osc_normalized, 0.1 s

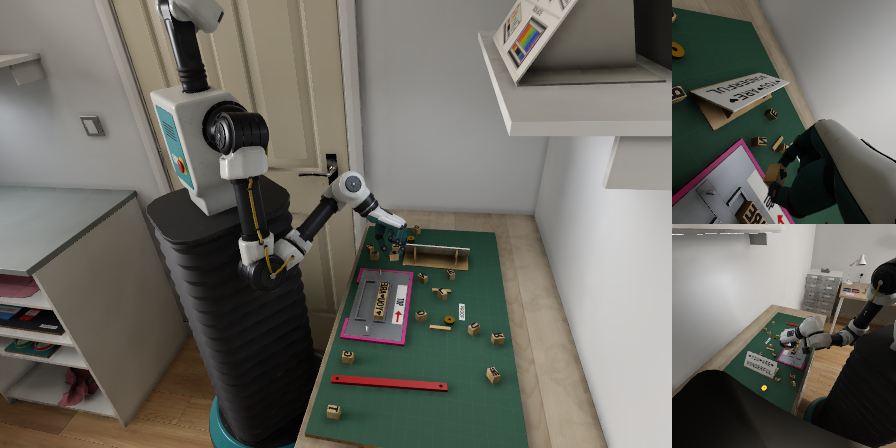R 296 -370 118, -18 -28 -94, 82 -57 2, 9, tips 15 30 124, 16 64 125, 7 45 63, -10 42 56, -22 42 51. Base. Camera -336 -1053 789, 47 71 -52, 80 -59 -9

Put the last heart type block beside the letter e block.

[-0.054, -0.002, -0.067, -0.004, 0.002, -0.086, 1.00, 0.007, 0.006, -0.004, 0.000, 0.000, 0.000, 0.000, 0.000, 0.000, 0.003, 0.007, -0.004, 0.000, 0.000, 0.000, 0.000, 0.000, 0.000]
